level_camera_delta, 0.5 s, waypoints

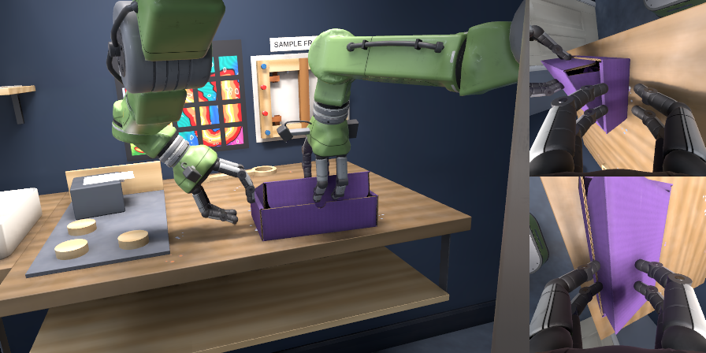R 97 225 755, -6 92 40, -15 -40 90, 48, tips 18 -32 148, 18 32 147, -18 33 147, -18 -32 147. L -63 257 759, 70 70 10, -70 71 -10, 36, tips 19 30 147, 18 -21 146, -18 -22 146, -18 30 147. Base. Camera 320, -2 26 97, 100 6 0

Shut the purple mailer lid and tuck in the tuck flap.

R502517492464500494494t500503499i500497500m500497500r500502500 L467417446493498546509t500500500i500492501m500493500r500500500 B500500500
